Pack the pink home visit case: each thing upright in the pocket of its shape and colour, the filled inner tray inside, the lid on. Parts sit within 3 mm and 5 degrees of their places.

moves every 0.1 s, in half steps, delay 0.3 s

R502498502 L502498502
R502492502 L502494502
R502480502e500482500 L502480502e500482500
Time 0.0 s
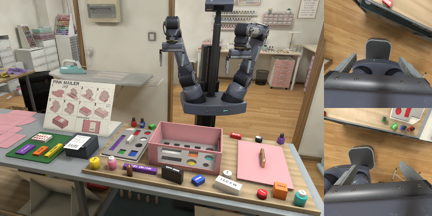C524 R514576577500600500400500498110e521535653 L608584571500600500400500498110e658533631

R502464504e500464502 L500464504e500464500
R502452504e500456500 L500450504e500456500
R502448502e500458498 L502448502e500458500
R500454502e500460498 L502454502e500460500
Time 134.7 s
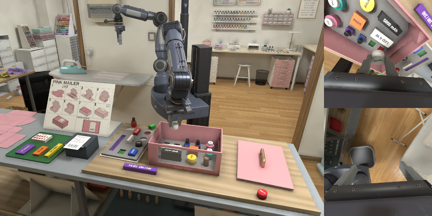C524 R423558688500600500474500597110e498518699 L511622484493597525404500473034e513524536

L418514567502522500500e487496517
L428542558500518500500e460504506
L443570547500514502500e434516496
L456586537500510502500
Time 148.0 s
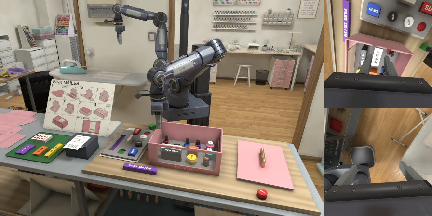C524 R423558688500600500474500597110e498518699 L494623480504600499512500599032e560544518

L449532421496512494500
L458558435496510496500
L471584456496506498500
L485594475
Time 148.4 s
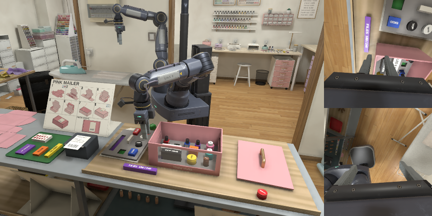C524 R423558688500600500474500597110e498517699 L479626458510599499523499597032e540560500

L497584490498502500500
L498568496
L500546500
L500526502
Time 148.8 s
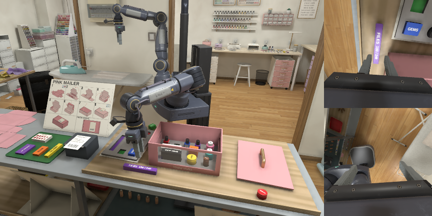C524 R423558687500600500474500597110e499517699 L475643451511599497525500597032e534570495

L502512502
hold
hold
hold
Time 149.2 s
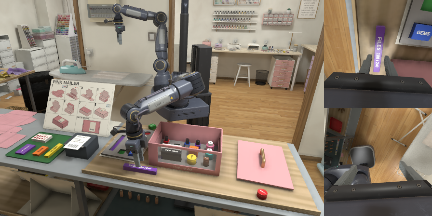C524 R423558688500600500474500597110e499517699 L475652451511599497526500597032e533576493

hold
hold
L502496502
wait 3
L502506502
L502514502
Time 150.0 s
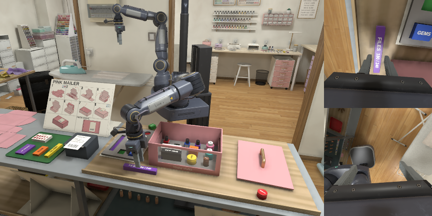C524 R423558688500600500474500597110e498517699 L475652451511599497526500597032e533576493

L502520502
L502522502
L502518502
L500512502
hold
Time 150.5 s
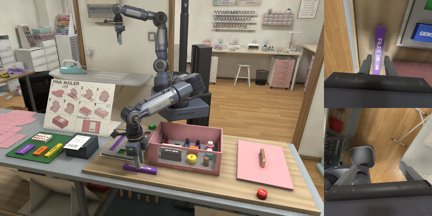C524 R423558688500600500474500597110e498517699 L475656451511599497526500597032e533578493

hold
L502496502500500500468
hold
hold
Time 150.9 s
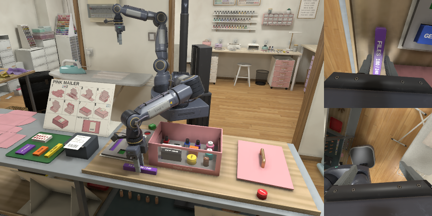C524 R423558687500600500474500597110e498517699 L475658451511599497526500597032e532580492

hold
hold
hold
hold
hold
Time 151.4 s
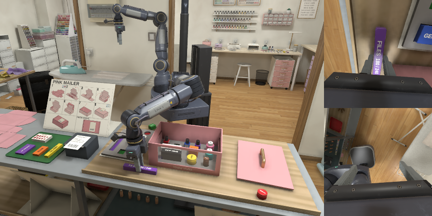C524 R423558688500600500474500597110e498517699 L475658451511599497526500597022e532579492

L502478502
L502456502498498500500
L500434506498496500500
L497416510500494500500
L495402512502492500500
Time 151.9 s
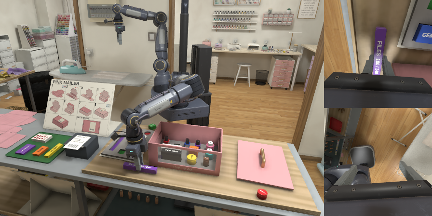C524 R423558687500600500474500597110e498517699 L475655451511599497526500597021e533579493

L493394516502490500500
L486402525500482500500
L482420535500474498500
L477452543500468498500
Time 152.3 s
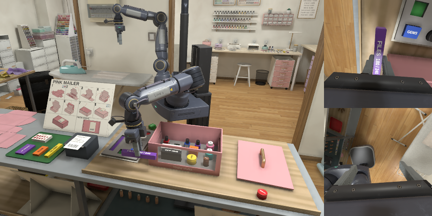C524 R423558687500600500474500597110e498517699 L473634453511599498520500598021e533567496

L475480545500464500500
L475492547500462500500
L475498549500462500500
L475506549500462502500
